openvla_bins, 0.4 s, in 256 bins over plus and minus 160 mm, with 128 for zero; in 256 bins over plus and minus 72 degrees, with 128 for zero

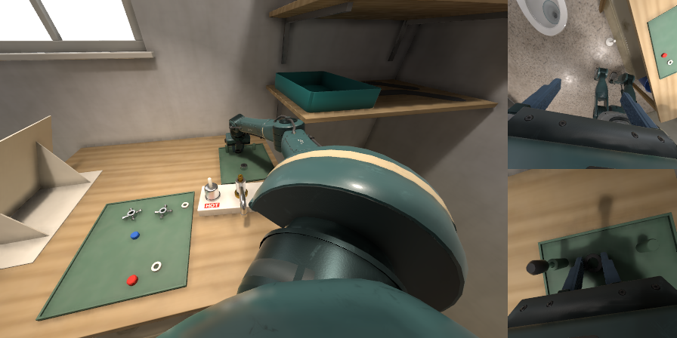R -84 -105 893, -9 41 91, 98 -13 16, 31. L -380 235 -63, 0 79 61, 49 -53 69, 110. Base. Head -61 38. Camera 1310, 0 -79 -61

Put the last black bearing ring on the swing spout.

133 130 69 128 113 116 0 128 128 128 128 128 128 255 128 128 128 128 128
